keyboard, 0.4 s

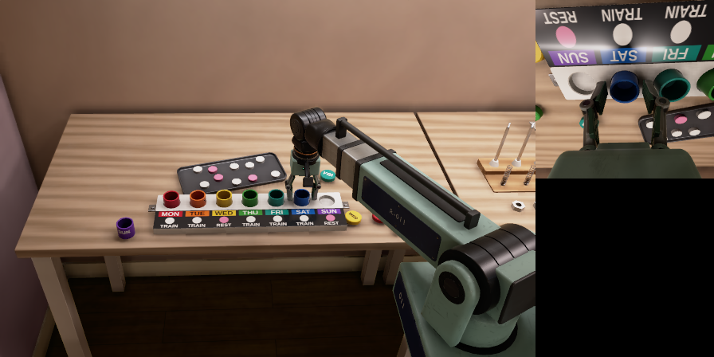R 122 947 1076, 0 100 0, -100 0 -6, 54. Base. Camera 1842, 2 64 77, 100 -3 0

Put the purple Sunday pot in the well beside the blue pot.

> a39 r42 s10 z7
